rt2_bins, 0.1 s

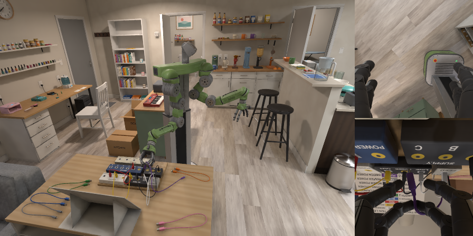R 286 -598 889, 56 -68 -47, 75 66 -6, 33, tips 19 -25 147, 18 24 146, -18 5 140, -18 -6 140. L 363 385 980, 0 0 -100, 0 -100 0, 126, tips 18 74 147, 18 -74 147, -18 -74 147, -18 74 147. Base. Camera 1329 -1071 1775, -73 54 -43, 61 79 -4

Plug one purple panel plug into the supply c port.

0 128 130 131 120 127 129 188 128 128 128 128 128 128 128 128 128 128 128 128 128 128 128 128 128 128 0 128 128 128 128 128 128 128 128 128 128 128 128 128 128 128
